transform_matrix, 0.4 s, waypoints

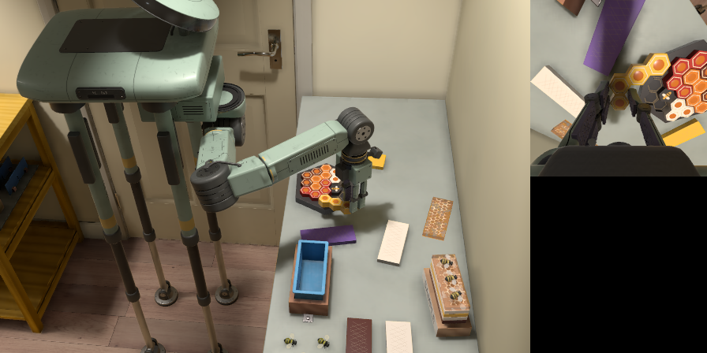R 582 -201 81, 0 -1 -100, -59 81 -1, 30. Base. Camera 506 -1365 1242, -9 73 -68, 100 7 -6
matrix: -0.808 -0.589 0.004 0.582 -0.589 0.808 -0.009 -0.201 0.002 -0.010 -1.000 0.081; gripper: 0.030
base: 0.000 0.000 0.000

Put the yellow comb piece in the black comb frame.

matrix: -0.307 -0.952 0.005 0.573 -0.952 0.307 0.000 -0.133 -0.002 -0.004 -1.000 0.081; gripper: 0.024
